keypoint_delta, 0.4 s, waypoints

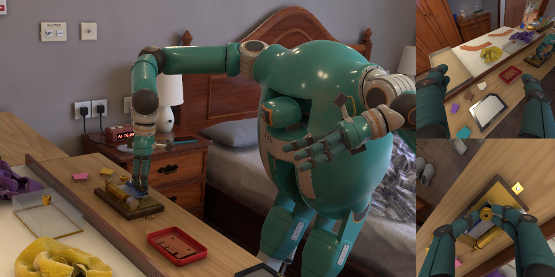R -145 564 1293, 0 100 -1, -9 -1 -100, 20, tips 0 -19 146, 12 18 146, -12 17 147. L 195 323 932, -91 41 -8, -1 17 99, 126, tips 0 75 145, 12 -74 147, -12 -74 147. Base. Camera 630, 2 31 95, 100 -7 0

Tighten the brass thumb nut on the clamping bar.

R501500500507500494494500506t500504498i500497499m500498499 L500500500
